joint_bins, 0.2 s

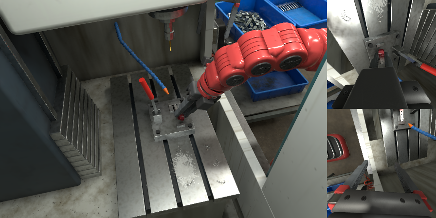R joints 63 34 -35 8 20 -37 123, 683 -191 172, 24 15 -96, 94 -27 20, 80. L joints -21 29 10 5 16 -26 90, 840 21 54, 45 -25 -85, 88 2 47, 17. Torso joints 771. Camera 932 490 619, -6 -66 -75, -98 18 -9

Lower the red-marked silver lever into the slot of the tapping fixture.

128 128 128 128 128 128 128 255 129 127 129 129 137 128 127 0 128
